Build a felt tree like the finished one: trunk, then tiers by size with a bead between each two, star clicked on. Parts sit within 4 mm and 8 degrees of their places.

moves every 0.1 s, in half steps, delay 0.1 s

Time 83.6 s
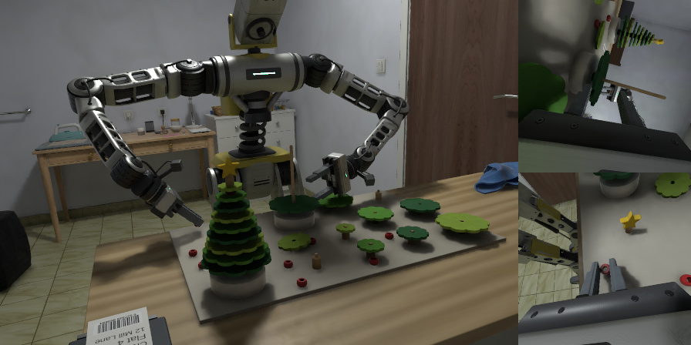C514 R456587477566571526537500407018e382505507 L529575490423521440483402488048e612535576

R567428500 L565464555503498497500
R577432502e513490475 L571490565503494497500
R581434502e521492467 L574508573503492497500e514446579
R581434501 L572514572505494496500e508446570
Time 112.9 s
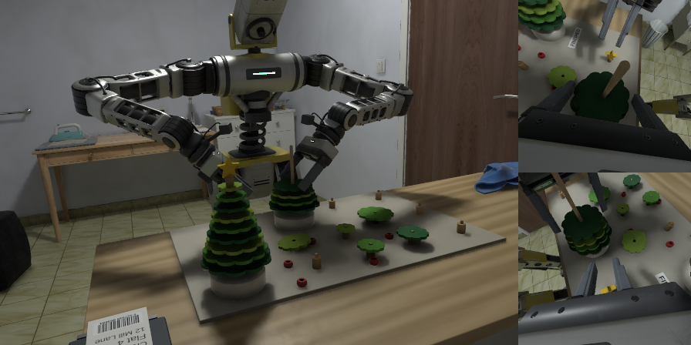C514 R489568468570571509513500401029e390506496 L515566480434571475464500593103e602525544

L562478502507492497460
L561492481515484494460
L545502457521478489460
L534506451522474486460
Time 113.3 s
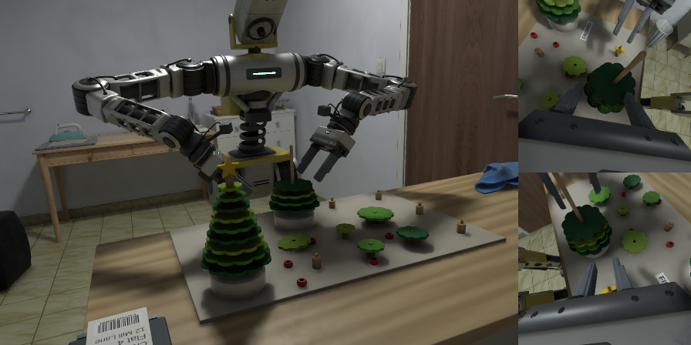C514 R489568468570571509513500401029e390506496 L526563477439575475456494590063e606520547

L530506457520472485466
L527506462518470486500e482470467
L525506466517468484500e483468470
L524504468515468483500e479478470
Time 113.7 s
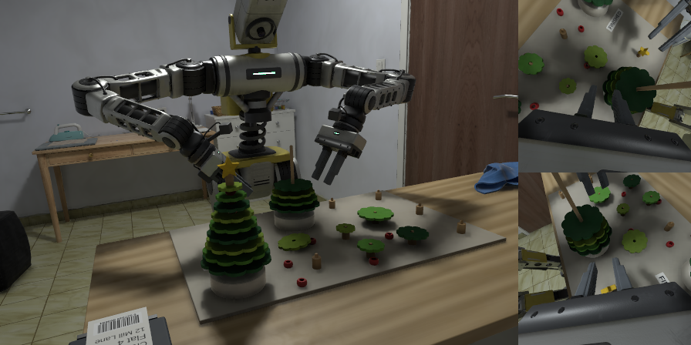C514 R489568468570571509513500401029e390506496 L532564468453585476437487576029e602515539

L522504471513468484500e478484473
L522504471511468485500e478480474
L521504474509466485500
L520504474506466484500
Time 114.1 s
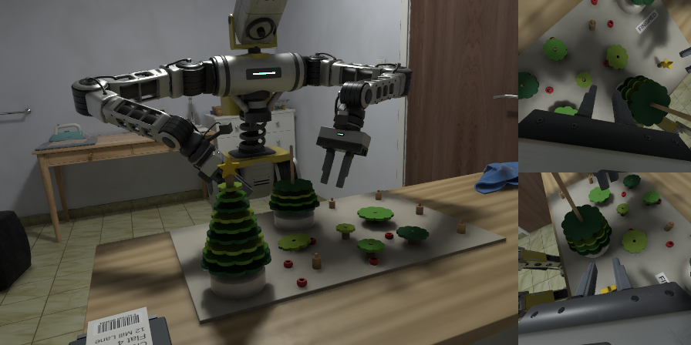C514 R489568468570571509513500401029e390506496 L537565461470592475419489557029e598510533

L520502476503466486500
L521502478501464487500
L521504478499464487500
L519504479497466488500
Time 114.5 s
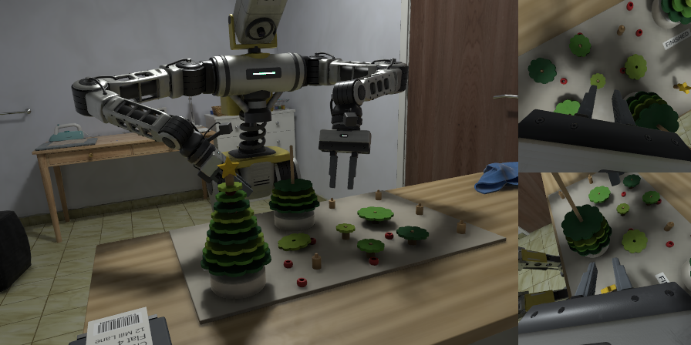C514 R489568468570571509513500401029e390506496 L542566456487595471406497533029e594507529

L521506482495464487500
L520506485493464488500
L522506484489466489500
L522508486487466490500
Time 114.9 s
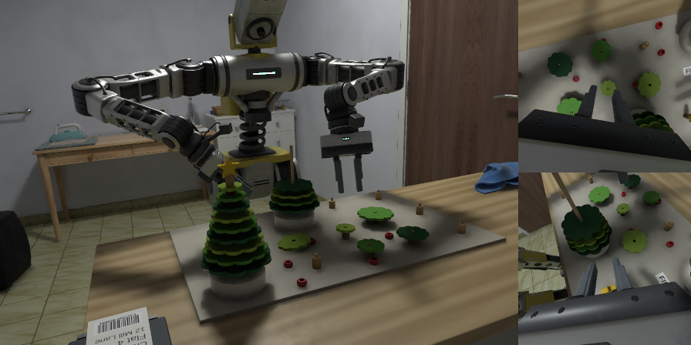C514 R489568468570571509513500401029e390506496 L546567452504594466400507506029e590506527

L525510492486466493500
L526512494484466494500
L526514495481468495500
L528518499479470496500
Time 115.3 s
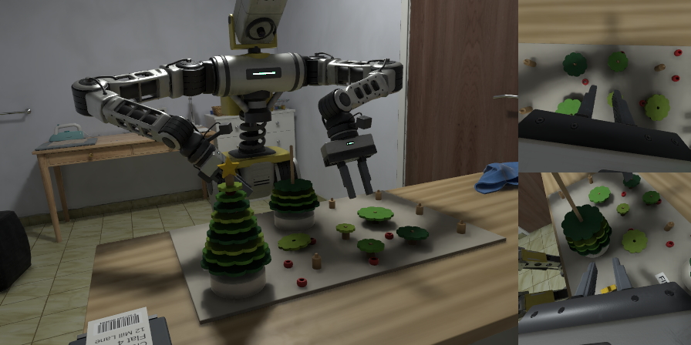C514 R489568468570571509513500401029e390506496 L552569450519589458403511480029e589507526

L531520502477470497500
L530520505476470499500
L530520505476470499500
L531520502475470498500
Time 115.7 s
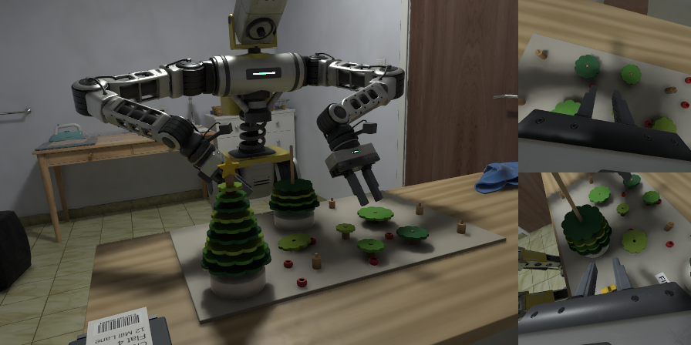C514 R489568468570571509513500401029e390506496 L558574451531580449410507457029e591511528

L533524501477472497500
L536530493482480499500
L537536484489488500500
L524532485
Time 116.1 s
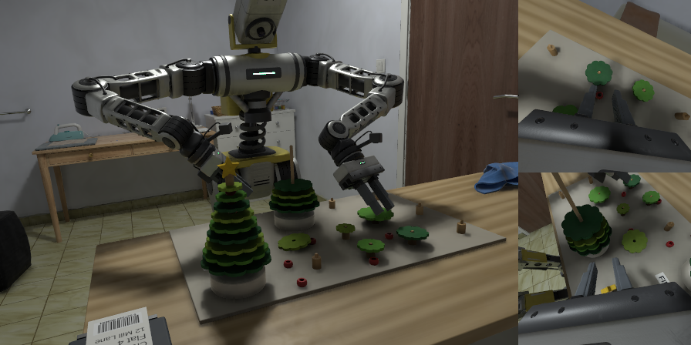C514 R489568468570571509513500401029e390506496 L566580450542571444420501441029e591517530

L508522492
hold
L500504500
L500500500
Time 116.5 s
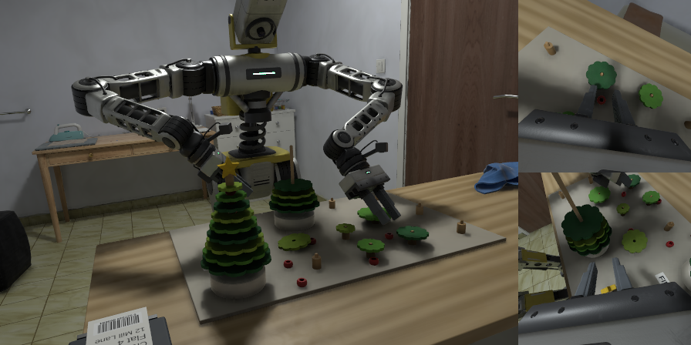C514 R489568468570571509513500401029e390506496 L568584448542571444420500440029e590520530

hold
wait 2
L500516500e494502496
L500532500
L499538498
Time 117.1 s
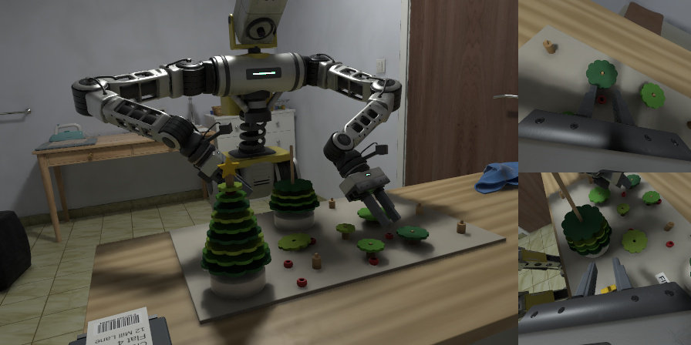C514 R489568468570571509513500401029e390506496 L568586448542571444420500440029e589520530

L500536500
L498524501
L500512500
hold
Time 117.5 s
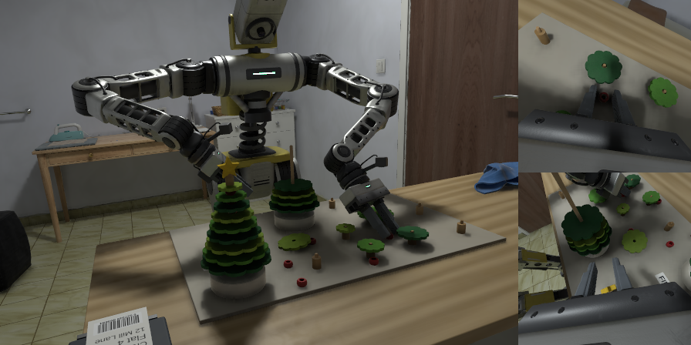C514 R489568468570571509513500401029e390506496 L568592448542571444420500440029e587523530

hold
L500500500500500500483
hold
hold
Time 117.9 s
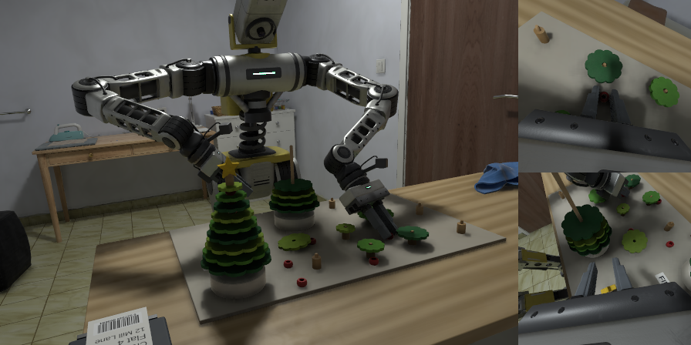C514 R489568468570571509513500401029e390506496 L568593448542571444420500440018e587524530

hold
hold
L500498500500500500493
L500498500500500500504
L500500500
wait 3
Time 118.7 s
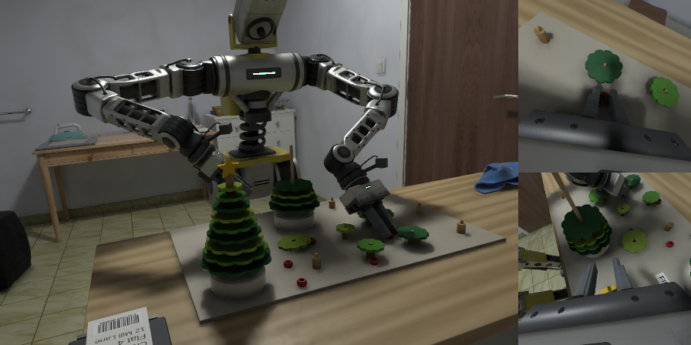C514 R489568468570571509513500401029e390506496 L568593448542571444420500440018e587524530

L498474501
L496446506
L486430523500504500500
L473428540500510500500
